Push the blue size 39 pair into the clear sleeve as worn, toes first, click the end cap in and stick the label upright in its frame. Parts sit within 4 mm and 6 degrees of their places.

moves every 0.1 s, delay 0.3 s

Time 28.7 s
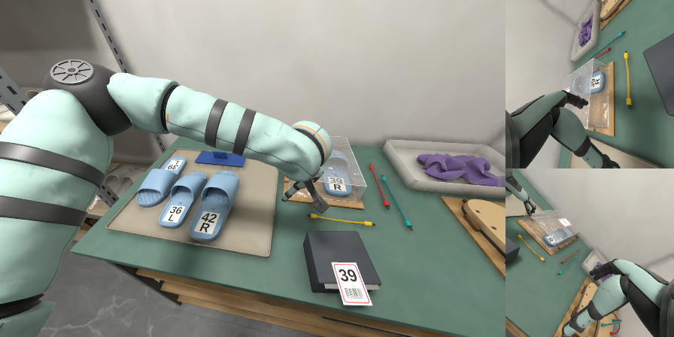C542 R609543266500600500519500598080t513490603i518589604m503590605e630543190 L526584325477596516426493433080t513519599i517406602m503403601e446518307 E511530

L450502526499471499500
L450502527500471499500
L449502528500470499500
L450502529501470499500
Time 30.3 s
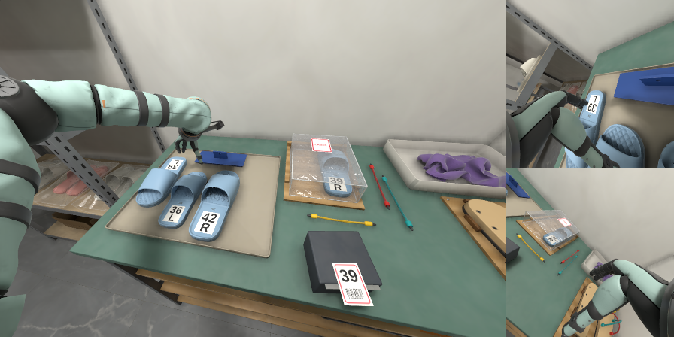C542 R610543266500600500520500598080t513490603i518589604m503590605e630543189 L440591371493599491580500440080t513519599i517406602m503403601e419521304 E511530

L470506518506484502500
L479504513504489502500
L486503508503492502500i500497497
L493501503
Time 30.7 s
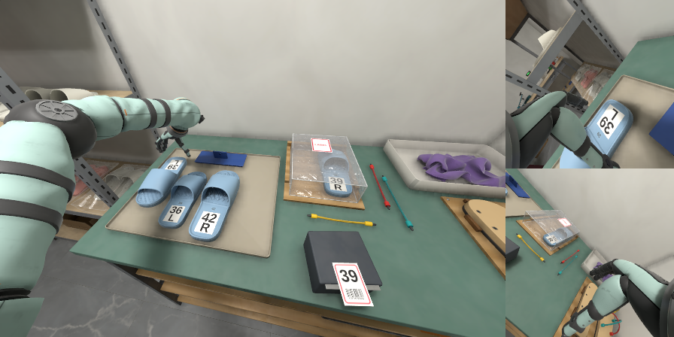C542 R610543266500600500520500598080t513490603i518589604m503590605e630543189 L421595383493600498596506474080t513519599i517406602m503403601e425531309 E511530

hold
hold
hold
hold
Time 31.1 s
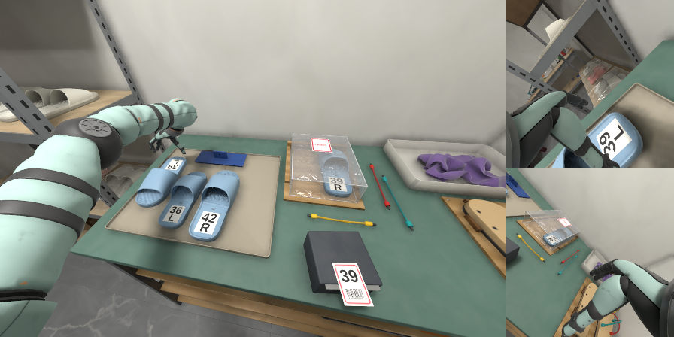C542 R610543266500600500520500598080t513490603i518589604m503590605e630543189 L415596388491600501599509487080t513519599i517406602m503403601e429539311 E511530

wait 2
L500499498
Li501497498
Li501497498
Li501497498
L499504498i500497497
L499514498
L499521499
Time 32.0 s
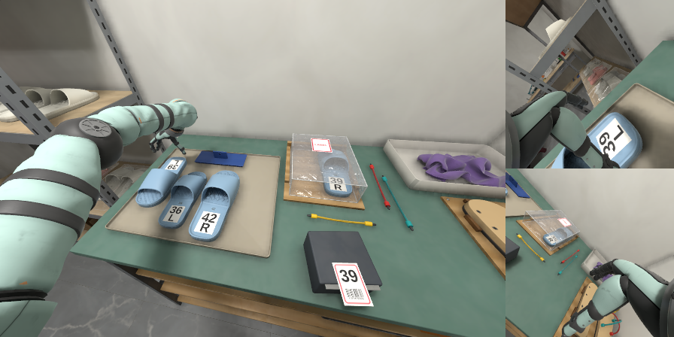C542 R610543266500600500520500598080t513490603i518589604m503590605e630543189 L415597388490600501599510487080t513519599i518406602m503403601e429539311 E511530

L498522499e506514504
L498521498
L499517498
L500511498
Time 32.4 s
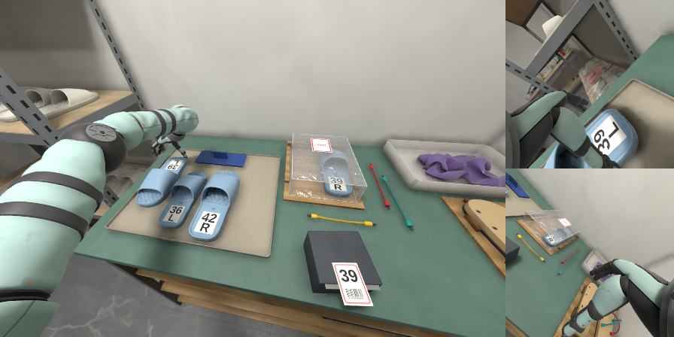C542 R610543266500600500520500598080t513490603i518589604m503590605e630543189 L415602388490600501599510487080t513519599i517406602m503403601e430542312 E511530

L500508498
L499504498i500497498
Li500497498
Li500497498
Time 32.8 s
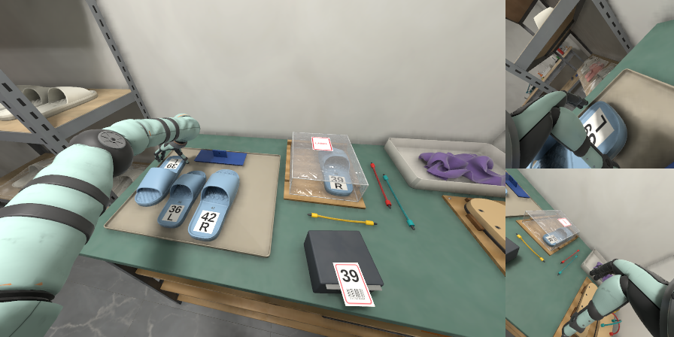C542 R609542266500600500520500598080t513490603i518589604m503590605e630542189 L414610387490600501599510487080t513519599i517406602m503403601e430545312 E511530

hold
hold
Lt499495503i500509503m500505503
hold
Lm500505503
